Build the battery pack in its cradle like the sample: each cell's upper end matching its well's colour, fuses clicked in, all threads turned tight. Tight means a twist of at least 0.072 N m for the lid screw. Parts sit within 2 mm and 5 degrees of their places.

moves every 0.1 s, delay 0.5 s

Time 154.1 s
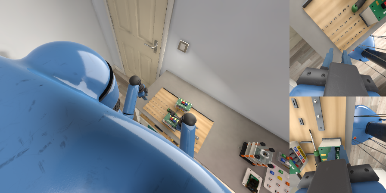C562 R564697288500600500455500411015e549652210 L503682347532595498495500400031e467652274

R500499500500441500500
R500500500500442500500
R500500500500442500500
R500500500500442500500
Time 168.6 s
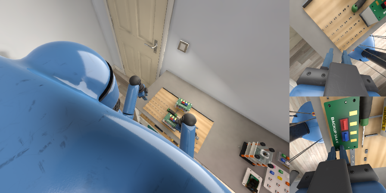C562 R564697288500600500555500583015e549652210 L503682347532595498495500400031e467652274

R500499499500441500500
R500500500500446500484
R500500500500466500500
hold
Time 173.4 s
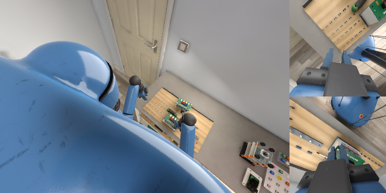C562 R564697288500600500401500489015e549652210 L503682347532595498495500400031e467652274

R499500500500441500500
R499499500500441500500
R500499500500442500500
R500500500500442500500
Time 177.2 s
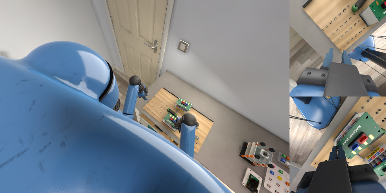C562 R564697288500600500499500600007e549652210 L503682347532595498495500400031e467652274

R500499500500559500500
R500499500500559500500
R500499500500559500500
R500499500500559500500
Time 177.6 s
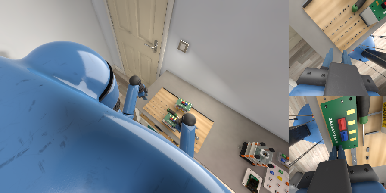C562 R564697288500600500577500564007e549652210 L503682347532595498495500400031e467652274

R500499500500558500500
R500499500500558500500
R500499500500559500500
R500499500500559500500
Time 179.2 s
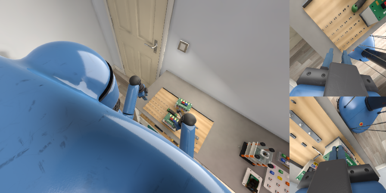C562 R564697288500600500403500475007e549652210 L503682347532595498495500400031e467652274

hold
hold
R499500499500476500500
R499500499501451500500
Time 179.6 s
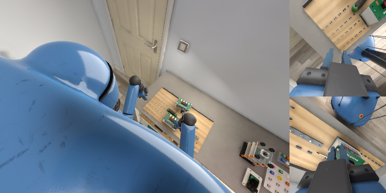C562 R564697288500600500400500494015e549652210 L503682347532595498495500400031e467652274

R500500500501442500500
R500500500500441500500
R500500500500441500500
R500500500500442500500
R500500500500442499500
R500499500500441499500
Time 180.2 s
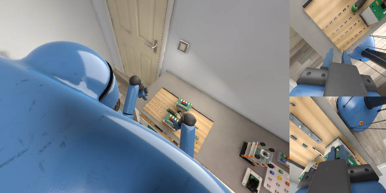C562 R564697288500600501409500459015e549652210 L503682347532595498495500400031e467652274

R500499500500441500500
R500500500500442500500
R500500500500441500500
R500500500500441500500
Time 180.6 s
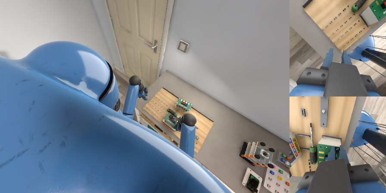C562 R564697288499600501475500403015e549652210 L503682347532595498495500400031e467652274

R500500500500442500500
R500500500500442499500
R500499500500441499500
R500499499500441500500
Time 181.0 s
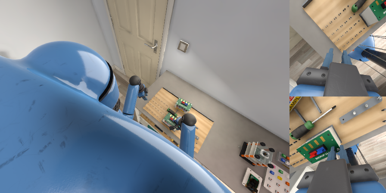C562 R564697288500600501560501420015e549652210 L503682347532595498495500400031e467652274

R500500500500441500500
R500500500500441500500
R500500500500441500500
R500500500501442500500
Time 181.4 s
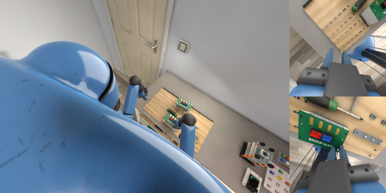C562 R564697288500600500600500496015e549652210 L503682347532595498495500400031e467652274

R500500500501442500500
R500499499500441499500
R500499500500441499500
R500500500500442500500
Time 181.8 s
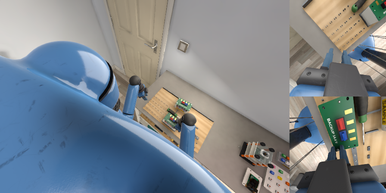C562 R564697288500600500565500576015e549652210 L503682347532595498495500400031e467652274

R500500500500442500500
R500500500500445500485
R500500500500466500500
R500500500500488500500
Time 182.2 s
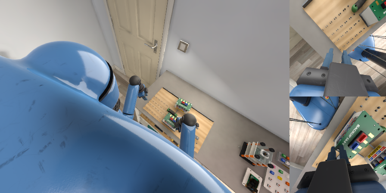C562 R564697288500600500481500598015e549652210 L503682347532595498495500400031e467652274

hold
hold
hold
R500500500500525500500
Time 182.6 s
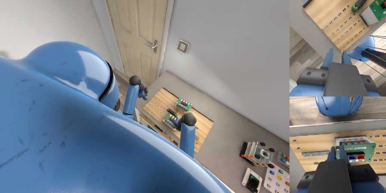C562 R564697288500600500413500549015e549652210 L503682347532595498495500400031e467652274

R500500500500550500500
R500499500500558500500
R500499500500558500500
R500499500500559500500
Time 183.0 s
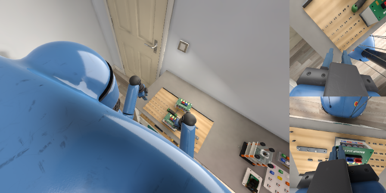C562 R564697288500600500408500539008e549652210 L503682347532595498495500400031e467652274

R500499500500559500500
R500499500500558500500
R500499500500558500500
R500499500500559500500
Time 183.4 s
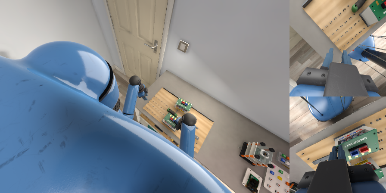C562 R564697288500600500456500590008e549652210 L503682347532595498495500400031e467652274

R500499500500559500500
R500499500500559500500
R500499500500559500500
R500499500500559500500
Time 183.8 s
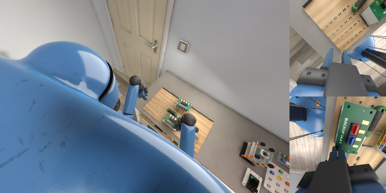C562 R564697288500600500542500591008e549652210 L503682347532595498495500400031e467652274

R500499500500559500500
R500499500500559500500
R500499499501559500500
R499499499501559500500
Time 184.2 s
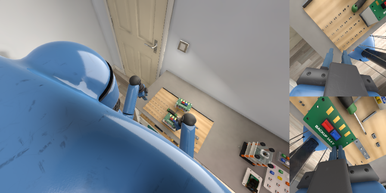C562 R564697288500600500597500524008e549652210 L503682347532595498495500400031e467652274

R499499500500559501500
R500499500500559501500
R500500500500559500500
R500500500500560500500
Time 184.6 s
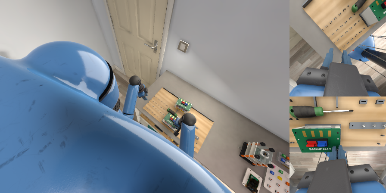C562 R564697288500600500579500439008e549652210 L503682347532595498495500400031e467652274

R500500500500555500500
R500500500500534500500
R500500500500512500500
hold
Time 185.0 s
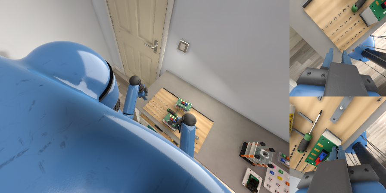C562 R564697288500600501503501400007e549652210 L503682347532595498495500400031e467652274

hold
R500500500500500500510
R500500500500500500508
hold
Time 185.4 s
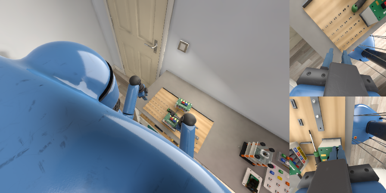C562 R564697288500600500443500418007e549652210 L503682347532595498495500400031e467652274

hold
hold
hold
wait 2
R504496499501495500500
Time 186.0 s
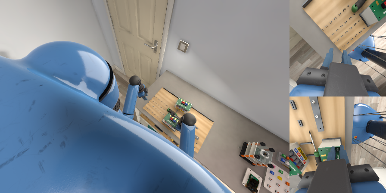C562 R564697288500600500442500418016e549652210 L503682347532595498495500400031e467652274

R508492499502489499500
R515491498503479498500
R522493498503470498500
R526499497503463497500
R529505496502459497500
R530511495500457497500
R529516495498457497500
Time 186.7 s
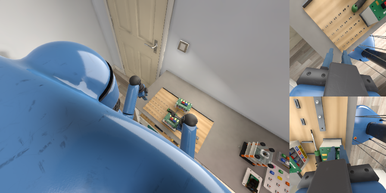C562 R566695288501600502449502414015e549652210 L503682347532595498495500400031e467652274

R528521496497459498500
R526523496496462499500
R520520496496468500500
R514515497497477500500
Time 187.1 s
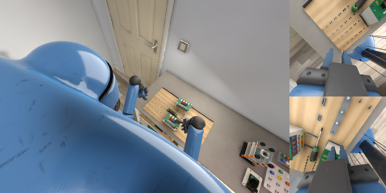C562 R577695286502600507500507400015e549652208 L503682347532595498495500400031e467652274

R507508498498488500500
R502502498
hold
R500500500
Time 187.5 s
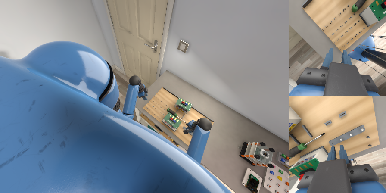C562 R589704284500600504559503419015e551652212 L503682347532595498495500400031e467652274

R500501501
R500505501
R500510501500499499500
R500511501
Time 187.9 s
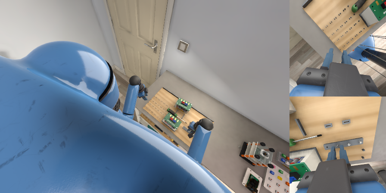C562 R593708283499600500575501434015e553651214 L503682347532595498495500400031e467652274

R500509500
hold
hold
R500500500500500500485
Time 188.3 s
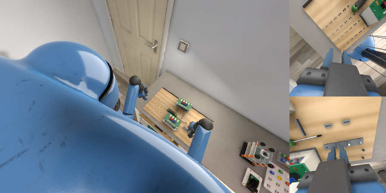C562 R593709283500600500575500433015e553651214 L503682347532595498495500400031e467652274

hold
hold
hold
hold
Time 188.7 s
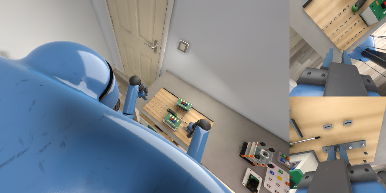C562 R593713284500600500575500434015e553651214 L503682347532595498495500400031e467652274

hold
hold
hold
R498492501500496500500
R496483503501491499500
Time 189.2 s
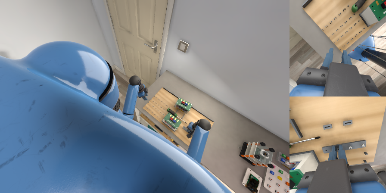C562 R593713284500600500575500434008e553651214 L503682347532595498495500400031e467652274

R493477507503481498500
R489474510504471497500
R485473513504463496500
R484475515504458495500
R483477516504455494500
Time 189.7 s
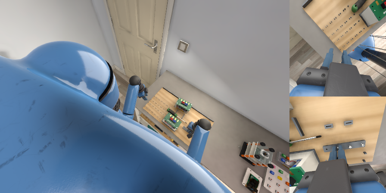C562 R592711284501600500578500437008e552651214 L503682347532595498495500400031e467652274

R482480515503454494500
R481482515502453494500
R482484516501453493500
R481486516500453493500
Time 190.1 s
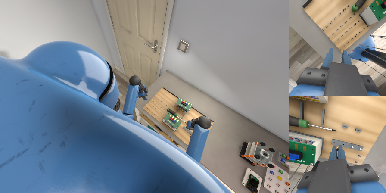C562 R587699289504600508598497480008e551651213 L503682347532595498495500400031e467652274

R481489515500454493500
R481492515499454493500
R481493515498453493500
R481496515498453493500
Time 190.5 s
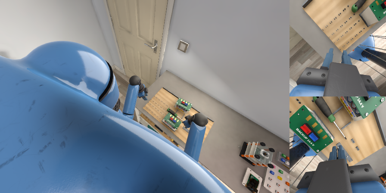C562 R579691296506599515587487548008e551651213 L503682347532595498495500400031e467652274

R481499515497453494500
R481501514496454494500
R481503514495454495500
R480507513494454496500
